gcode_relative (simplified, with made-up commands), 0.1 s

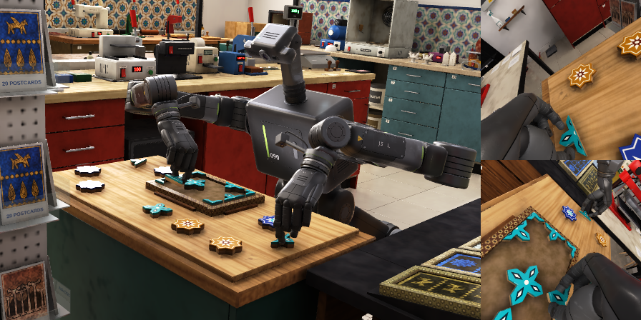R 550 14 61, 8 -6 -99, 3 100 -6, 6, tips 16 32 125, 16 61 125, 7 45 63, -10 43 56, -22 41 51. L 568 385 37, 0 0 -100, -99 -16 0, 17, tips 15 -24 124, 15 -69 126, 7 -44 74, -10 -40 66, -22 -39 60. Base. Camera 1459 1095 489, -69 -67 -26, -71 70 7

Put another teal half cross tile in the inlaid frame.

T1 G91 G1 X-0.2 Y0.1 Z-5.9 A0.1 B0.3 C-0.4 S0.0
T1 M100 (thumb) -1.0 -4.0 1.2
T1 M100 (index) -1.4 4.3 1.7
T2 G91 G1 X-0.1 Y-0.3 Z-2.8 A0.0 B0.0 C0.0 S11.2
